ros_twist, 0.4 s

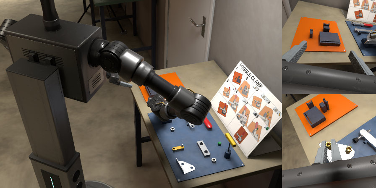R 382 -338 947, 75 21 -63, 27 -96 0, 12. L 488 -108 965, 42 -81 -41, -89 -46 0, 110. Camera -900 -823 2086, 71 33 -62, 41 -91 -2

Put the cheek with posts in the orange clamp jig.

right_twist: {linear: {x: 0.193, y: 0.138, z: 0.014}, angular: {x: 0.00, y: 0.00, z: 0.00}}
right_gripper: {position: 0.000}
left_twist: {linear: {x: 0.000, y: 0.000, z: 0.000}, angular: {x: 0.00, y: 0.00, z: 0.00}}
left_gripper: {position: 0.110}
